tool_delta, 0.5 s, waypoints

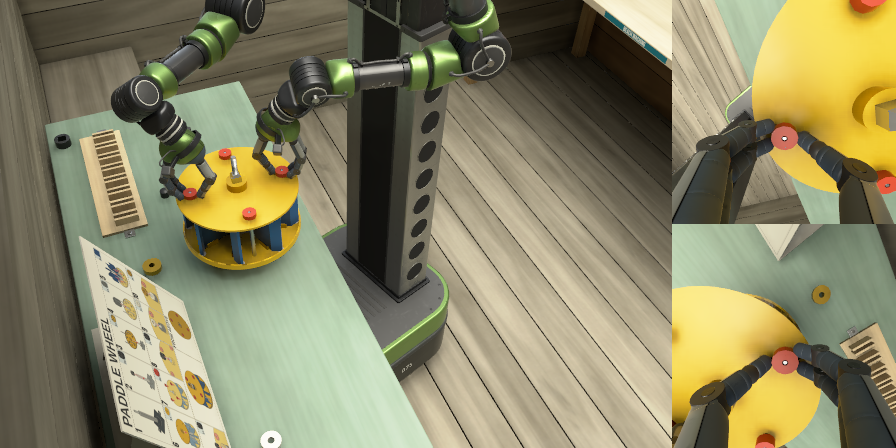R -309 1041 1124, -1 100 -1, -99 -1 14, 24, tips 0 -22 146, 12 19 147, -12 21 147. L -122 1042 1193, 1 100 1, -100 1 5, 23, tips 0 22 146, 12 -19 147, -12 -18 147. Base. Camera 1230, 0 71 70, 100 1 0

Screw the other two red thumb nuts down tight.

R501500500500499580480t500513496i500490497m500489497 L499501500499501575481t500487495i500509497m500510496 B500500500
